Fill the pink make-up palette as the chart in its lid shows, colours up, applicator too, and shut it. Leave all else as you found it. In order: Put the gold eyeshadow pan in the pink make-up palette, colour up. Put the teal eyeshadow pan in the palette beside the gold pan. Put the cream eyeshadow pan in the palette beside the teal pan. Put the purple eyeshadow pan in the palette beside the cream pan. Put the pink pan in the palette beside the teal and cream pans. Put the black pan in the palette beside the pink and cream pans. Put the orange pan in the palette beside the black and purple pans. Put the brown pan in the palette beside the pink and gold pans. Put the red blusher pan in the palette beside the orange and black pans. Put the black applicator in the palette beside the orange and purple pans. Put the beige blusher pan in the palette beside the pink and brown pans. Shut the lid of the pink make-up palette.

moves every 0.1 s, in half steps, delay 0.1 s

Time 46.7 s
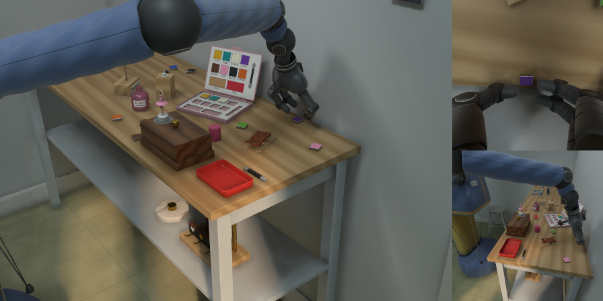C529 R549671611523592531434491575029t500473659i515525660m485525661e471566494

hold
hold
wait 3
R502504507
R507512512
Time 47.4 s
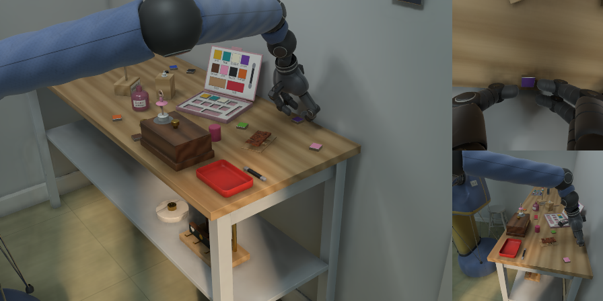C529 R549672610523592530434492575029t500473659i515525660m485525661e471567495

R505520510
R501518502t500505500i500496500m500495500
R498512499t500506500i500495500
Rm500494500
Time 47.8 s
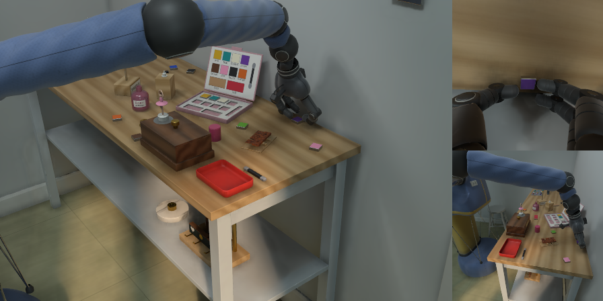C529 R550676612523592530434492575028t500474659i515525660m485524661e472569497

Rt500500499i500499500m500495500
Rt500500499m500499499
Rt500502498i500497499m500499499
Rt500504498i500497498m500499498
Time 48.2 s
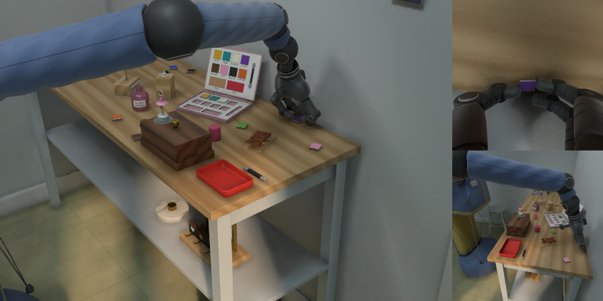C529 R550676612523592530434492575021t500477658i515522660m485518660e472569497

hold
Rt500505499i500495499m500497499
Rt500502500i500497500m500500501
R491496495t500501500
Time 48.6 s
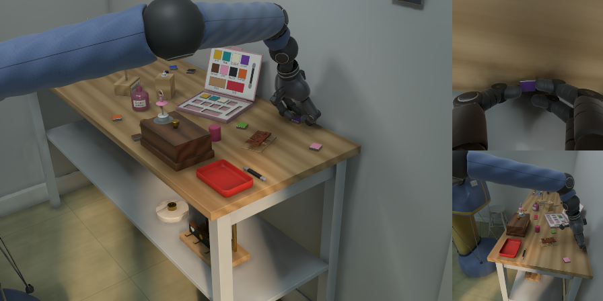C529 R550676612523592530434492575019t500478658i515522659m485517659e472569497

R484496491
R475496484
R471496479t500502499i500497499m500499500
R472496481
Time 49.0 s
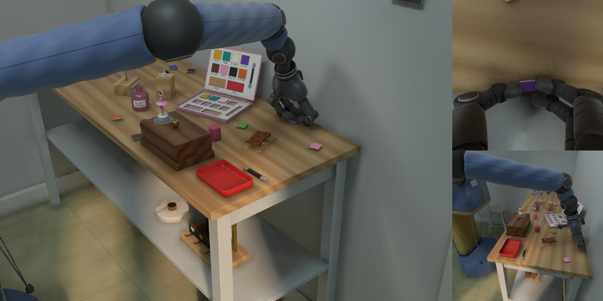C529 R548676610523592530434492575019t500478659i515521660m485517660e472569493

R479498486
R487498494e499500496
hold
hold
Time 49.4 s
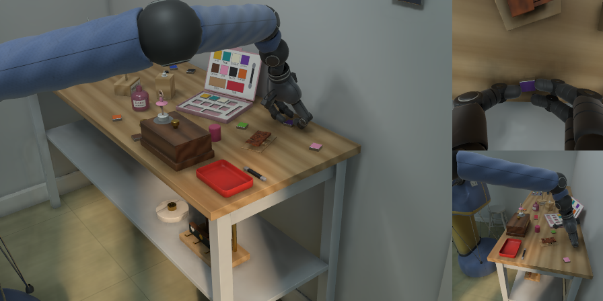C529 R544676607523592531434492575019t500478659i515521660m485517660e471569489

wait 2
Rt500501500i500499500
Rt500499500i500501500m500501500
Rt500497500i500502500m500503500
Rt500496500i500504500m500504500
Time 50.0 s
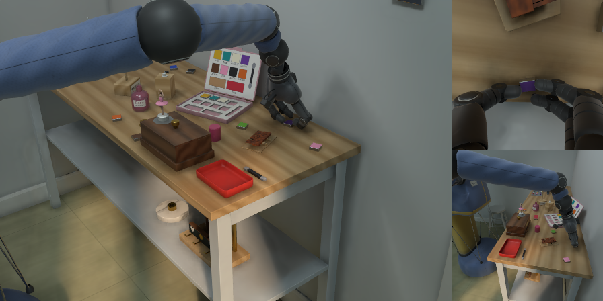C529 R544676607523592530434492575019t500477659i515522660m485517660e471568489

hold
Ri500503500
Ri500502500m500501500
Ri500501500
Ri500499500m500503500
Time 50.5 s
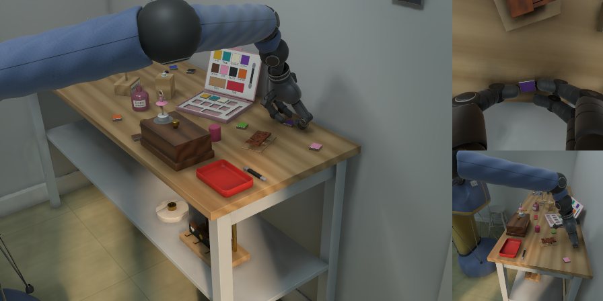C529 R544676607523592530434492575027t500474659i515526660m485521660e471568489

Rt500501500
R498490499m500503500
R498484499
R498478501
R498478501t500499500i500501500m500502500
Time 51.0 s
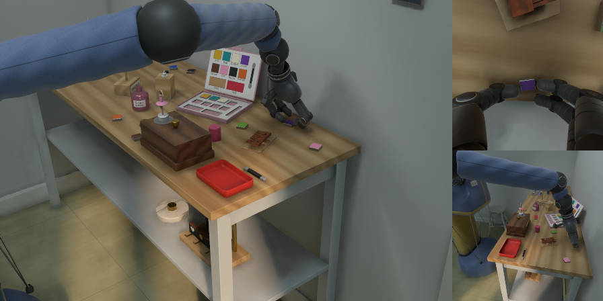C529 R544675607523592531434492575027t500475659i515524660m485523660e471568489

R496482501495498503500
R496486499488494507500m500501500
R498486501478490510500
R498484501470486516500e502482607
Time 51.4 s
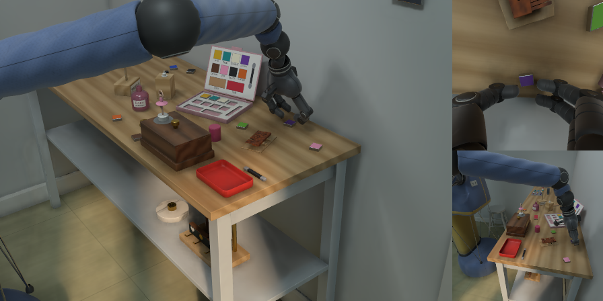C529 R543672607521594528433493574029t500474659i515525660m485525660e471565492

R496490501467482519500e502496626
R496498499467482519500e500504635
R496504499475486515500
R496502501482492511500
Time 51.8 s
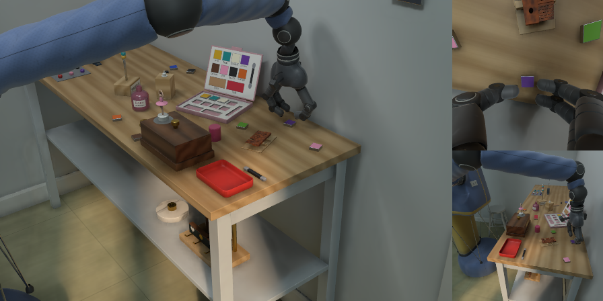C529 R543671606506599509425499566029t500474659i515525660m485525660e471562514

R496500499490496507500
R496498501
hold
R496498499498500499500
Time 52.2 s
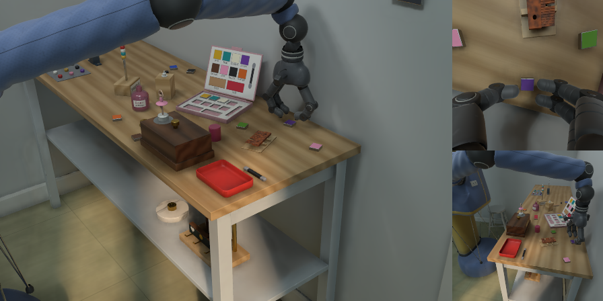C529 R543671606500600501423499563029t500474659i515525660m485525660e470562525

hold
hold
hold
hold
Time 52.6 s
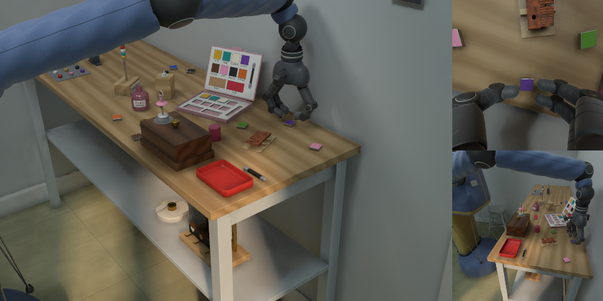C529 R542672606500600500423500563029t500474659i515525660m485525660e470562526

R501506498500498500500
R501516496500496500500
R501520498
R498514499t500505500i500496500m500496500
R496506499i500495500m500495500
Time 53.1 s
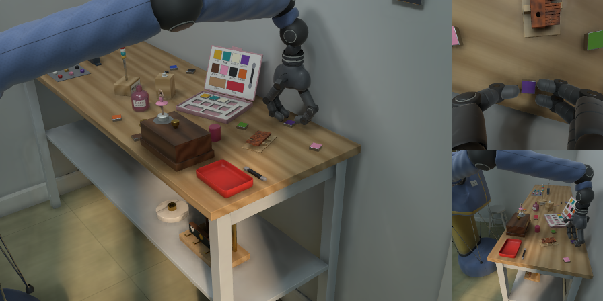C529 R543675606500600500421500562029t500474659i515525660m485525660e470564526

R496500499t500505500
Rt500503500i500495500m500495500
Rt500498500i500500501m500499500
Rt500500498i500499499m500499499
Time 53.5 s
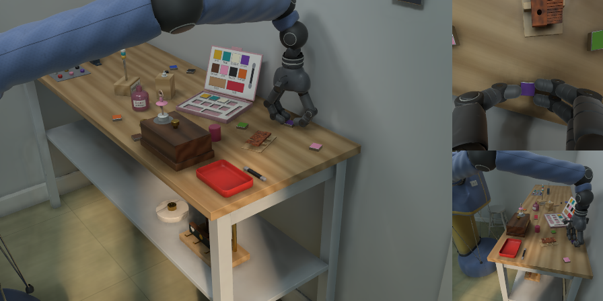C529 R543676606500600500421500562021t500478659i515521660m485521660e470565525

Rt500502497i500498498m500498498
hold
Rt500504499i500497499m500496499
Ri500496499
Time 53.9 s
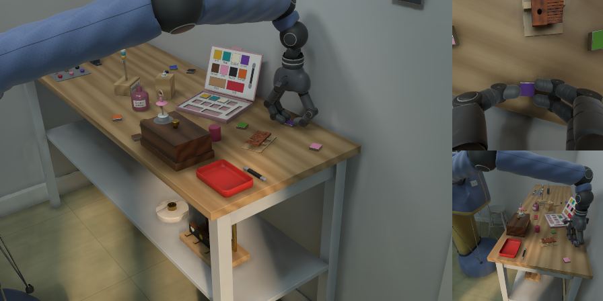C529 R543676606500600500421500562021t500477658i515521659m485521659e470565525

R498492501
R496486501501500498500t500505498
R493474504502500494500
R488466507505500491500
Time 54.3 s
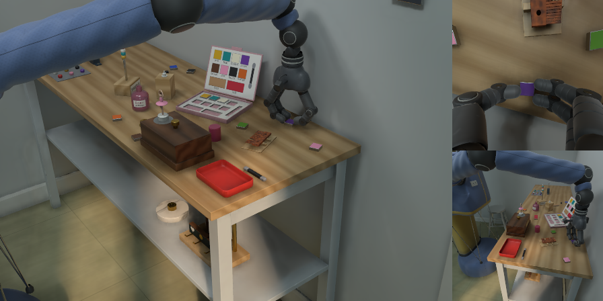C529 R543675606501600501421500562020t500477659i515520660m485520660e470564525

R474460517509500482500
R462458529515498471500e496474422
R445458544521498464500e494476413
R429464558524498461500
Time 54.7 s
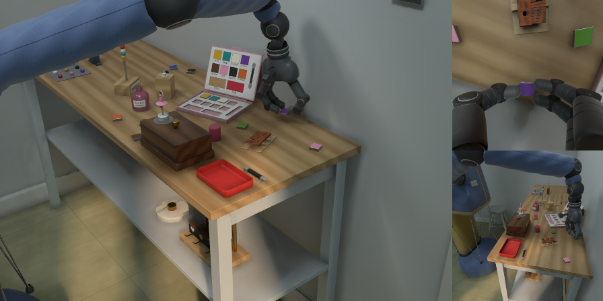C529 R538667610516598508422508562020t500477659i515520660m485520660e469559513

R413476570519496470500
R406486579512494487500e499496510
R407496581497494510500e497492568
R416500573483494528500e493492608
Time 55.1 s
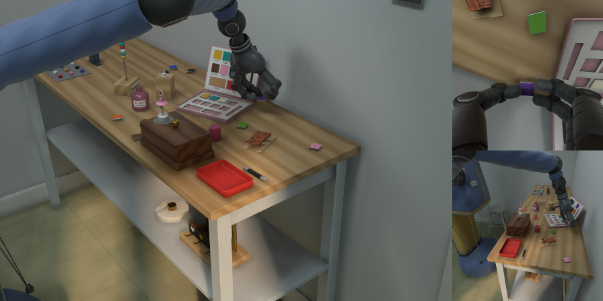C529 R521663626532593520422514560020t500477659i515520660m485520660e468556506

R431506565477496535500e490500624
R442508554480498534500
R452512544483498528500
R461516534485498523500
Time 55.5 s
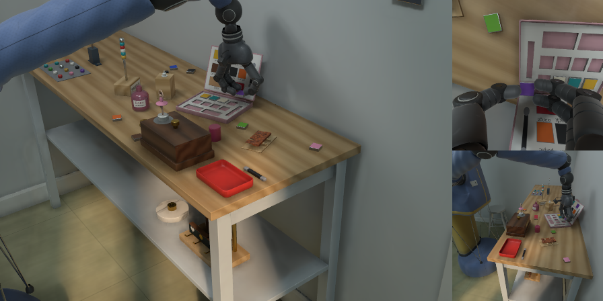C529 R507665638510599507418504557020t500477659i515520660m485520660e466554528

R470518525489500516500
R479516515493500508500
R488510505
R491504502
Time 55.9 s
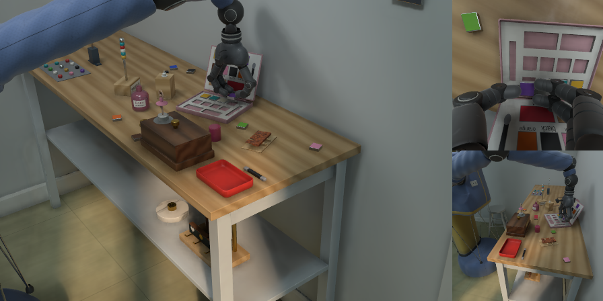C529 R501669642500600500418500557020t500477659i515520660m485520660e465557541

hold
hold
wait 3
R498508501
R499518502
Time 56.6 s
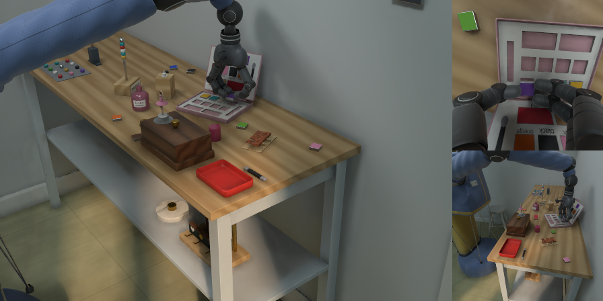C529 R501670643500600500418500557020t500477659i515520660m485520660e465558542

R500518500
R498510499
hold
R496500501
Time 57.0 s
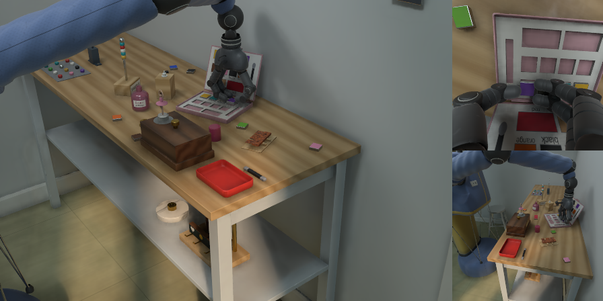C529 R501674643500600500418500557020t500477659i515520660m485520660e466560542

hold
hold
R498498499
hold
hold
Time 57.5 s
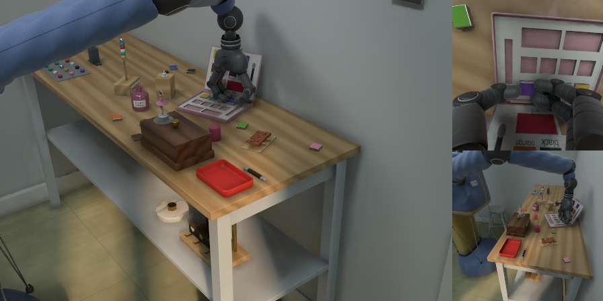C529 R501674643500600500418500557020t500477659i515520660m485520660e466560542

hold
Rt500503499i500498500m500498499
Rt500499500i500499500m500499500
Rt500498500i500502500m500502500
hold
Ri500503500m500503500
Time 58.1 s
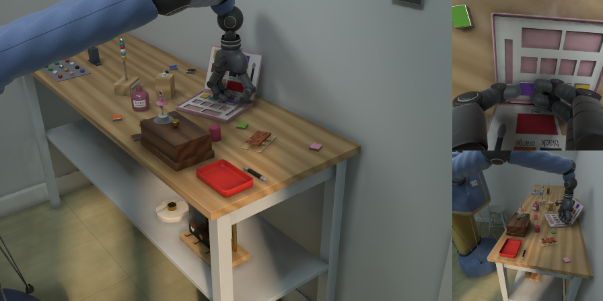C529 R501674643500600500418500557021t500477659i515520660m485520660e466560542

hold
R498492499t500498500i500503500m500503500
R499486498
R502474492503500497500
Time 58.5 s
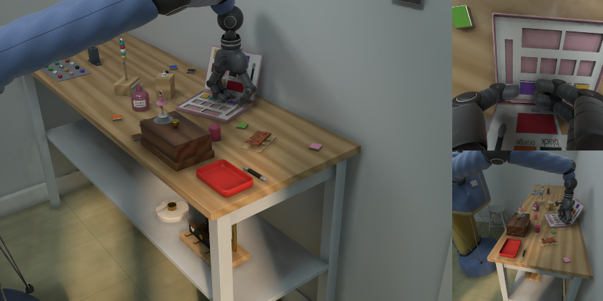C529 R501673642500600500418500557026t500475659i515523660m485523660e466560542

R507464483505500489500e499476466
R520460466509500482500
R531460451514498473500
R543470433518498466500
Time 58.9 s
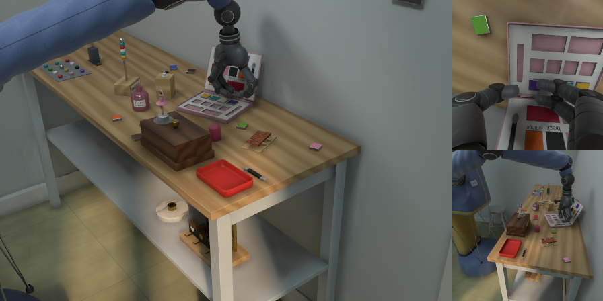C529 R505667637509599505418505557029t500474659i515525660m485525660e466555534

R550476423522498461500
R555484418523500457500e507506356
R555488418523500457500e501514361
R556490416520498460500e499526368
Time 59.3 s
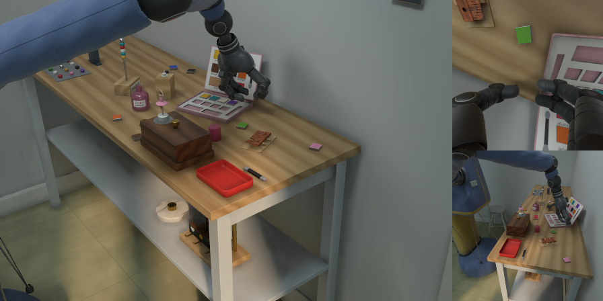C529 R518663620540589522421522558029t500474659i515525660m485525660e467554499

R561490412513498469500e497534376
R568492412504498487500e498546399
R569500414490498514500e504546443
R569506416480498534500
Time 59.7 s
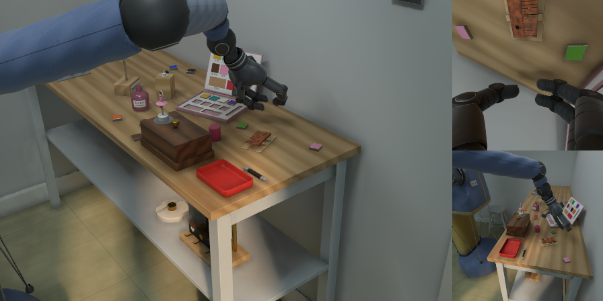C529 R530662604550583526423528558029t500474659i515525660m485525660e467559481

R565506421475498541500
R563506423475498543500
R563510421477500543500e513498577
R561516422478500539500e513502589
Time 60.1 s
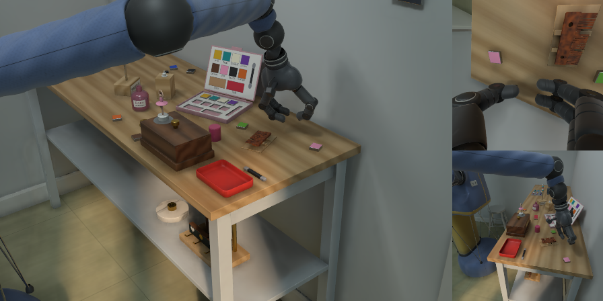C529 R544664586523597512416513553029t500474659i515525660m485525660e468562482

R553518432482498532500e512502595
R541518447487500523500e510506586
R528516460490500512500
R516514473494500507500
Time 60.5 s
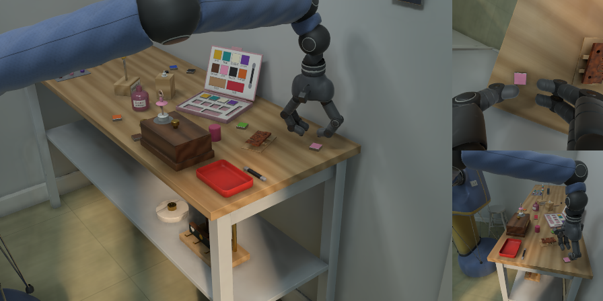C529 R555670571501600502414500551029t500474659i515525660m485525660e470562500

R506510485
R502504494
hold
hold
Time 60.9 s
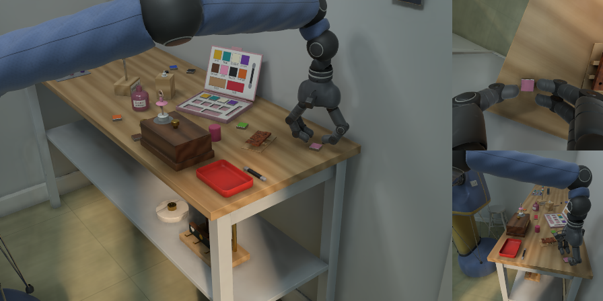C529 R556672569499600501414499551029t500474659i515525660m485525660e471563501

hold
hold
hold
R498506501
R499516502
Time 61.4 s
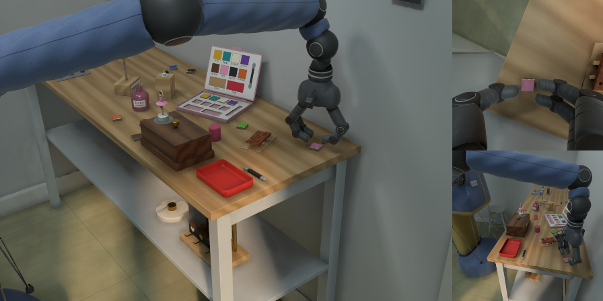C529 R556672569500600500414499551029t500474659i515525660m485525660e471563502

R499518502
R498514501t500506500i500496500m500496500
R496506501t500507500i500495500m500495500
R498502499i500495500m500495500
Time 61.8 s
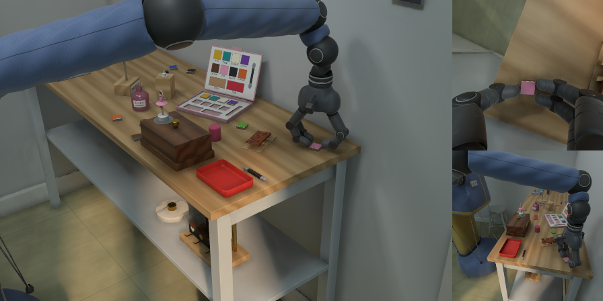C529 R556676569499600500414499551025t500476659i515523660m485523660e471565502

Rt500504500i500495500m500495500
Rt500499499i500499499m500499499
Rt500501497i500498498m500498498
Rt500504496i500497497m500496497
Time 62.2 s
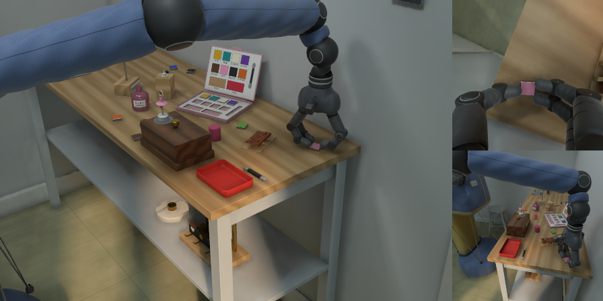C529 R556676569500600500414499551020t500478659i515521660m485521661e472566502

Rm500497498
Rt500505498i500497499
R496494501m500496499
R496490501
R495484503
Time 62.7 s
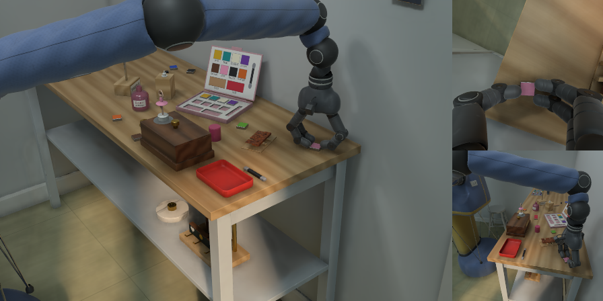C529 R556676569500600500414499551021t500478658i515521660m485521660e472566502

R492472506501502498500
R486462511502502494500
R475448520504500487500
R462438530508500479500
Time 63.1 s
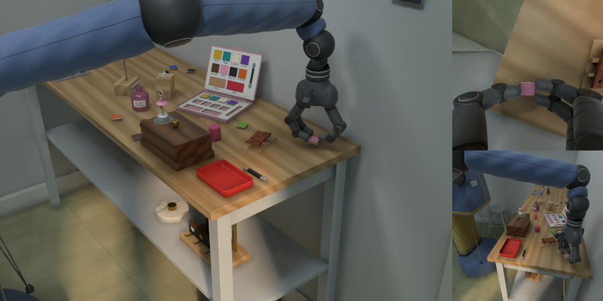C529 R555671571503600501415502552021t500478658i515521660m485521660e471563500

R447442545513502469500
R436454554518502459500e485512394
R430468561522502454500
R426480566524502453500
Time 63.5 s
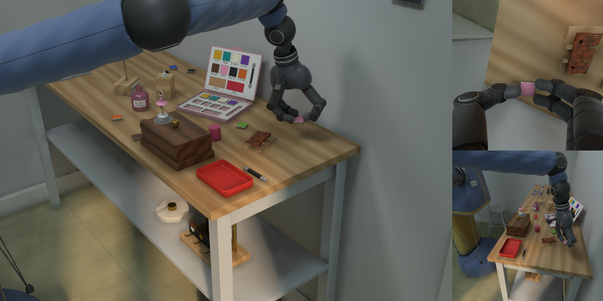C529 R545660581527596511418518554021t500478658i515521660m485521660e467560482

R418490574525502457500
R410496580526500462500e499520475
R405502582522500475500e507514506
R400506585518500489500e511506533
